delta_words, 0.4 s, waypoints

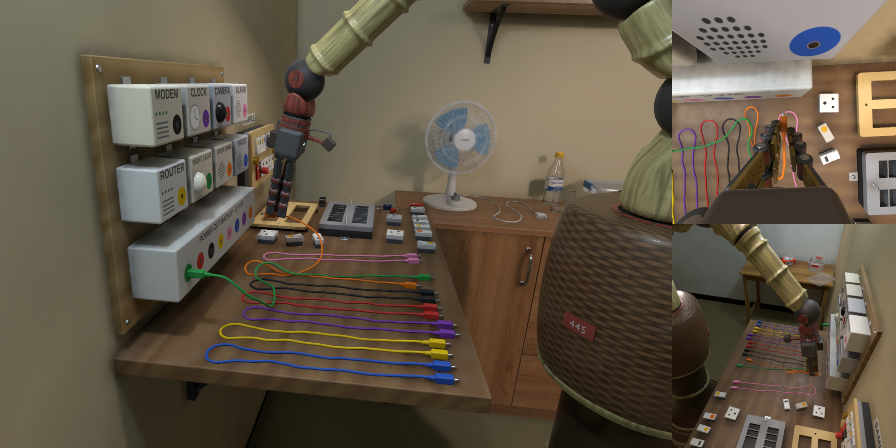R -118 277 961, -20 98 2, 11 0 99, 11. Base. Camera 405, 1 31 95, 100 -4 0

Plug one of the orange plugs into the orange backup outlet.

R left 16 up 1 away 3 ccw 1 close 11 B500500500
